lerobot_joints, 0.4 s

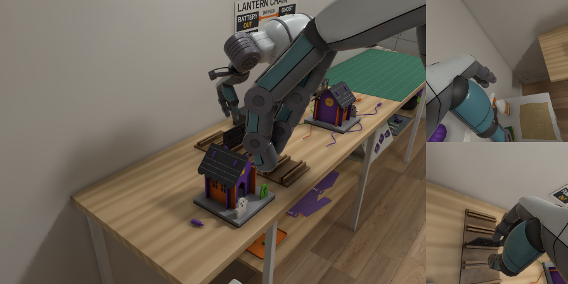R joints 120 34 -99 84 63 -98 94, 849 -231 196, -16 -7 -98, 65 -76 -5, 26, tips 21 34 153, 29 81 154, 5 81 154. L joints 43 91 26 111 94 -97 21, 503 545 526, 0 0 -100, -100 0 0, 119, tips 21 14 152, 30 -130 154, 6 -130 154. Torso joints 472. Base. Camera 528 810 667, 31 -83 -47, -94 -34 -2
{"right_j1.pos": 120.2, "right_j2.pos": 34.2, "right_j3.pos": -98.7, "right_j4.pos": 83.8, "right_j5.pos": 63.0, "right_j6.pos": -98.4, "right_j7.pos": 93.9, "right_grip.pos": 22, "right_thumb_x.pos": 21.0, "right_thumb_y.pos": 34.4, "right_thumb_z.pos": 152.6, "right_index_x.pos": 29.4, "right_index_y.pos": 81.4, "right_index_z.pos": 154.2, "right_middle_x.pos": 5.3, "right_middle_y.pos": 81.0, "right_middle_z.pos": 154.4, "left_j1.pos": 43.4, "left_j2.pos": 90.7, "left_j3.pos": 25.6, "left_j4.pos": 110.5, "left_j5.pos": 93.5, "left_j6.pos": -97.3, "left_j7.pos": 21.0, "left_grip.pos": 100, "left_thumb_x.pos": 21.4, "left_thumb_y.pos": 13.5, "left_thumb_z.pos": 151.9, "left_index_x.pos": 29.9, "left_index_y.pos": -129.6, "left_index_z.pos": 153.6, "left_middle_x.pos": 5.8, "left_middle_y.pos": -130.1, "left_middle_z.pos": 154.5, "t1.pos": 472.0, "forward.pos": 0.0, "left.pos": 0.0, "turn_left.pos": 0.0}

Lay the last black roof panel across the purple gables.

{"right_j1.pos": 120.3, "right_j2.pos": 34.8, "right_j3.pos": -103.3, "right_j4.pos": 85.2, "right_j5.pos": 54.8, "right_j6.pos": -92.6, "right_j7.pos": 80.6, "right_grip.pos": 22, "right_thumb_x.pos": 21.0, "right_thumb_y.pos": 34.5, "right_thumb_z.pos": 152.6, "right_index_x.pos": 29.4, "right_index_y.pos": 81.5, "right_index_z.pos": 154.1, "right_middle_x.pos": 5.3, "right_middle_y.pos": 81.1, "right_middle_z.pos": 154.3, "left_j1.pos": 43.4, "left_j2.pos": 90.7, "left_j3.pos": 25.6, "left_j4.pos": 110.5, "left_j5.pos": 93.5, "left_j6.pos": -97.4, "left_j7.pos": 21.0, "left_grip.pos": 100, "left_thumb_x.pos": 21.4, "left_thumb_y.pos": 13.5, "left_thumb_z.pos": 151.9, "left_index_x.pos": 29.9, "left_index_y.pos": -129.6, "left_index_z.pos": 153.6, "left_middle_x.pos": 5.8, "left_middle_y.pos": -130.1, "left_middle_z.pos": 154.5, "t1.pos": 471.6, "forward.pos": 0.0, "left.pos": 0.0, "turn_left.pos": 0.0}
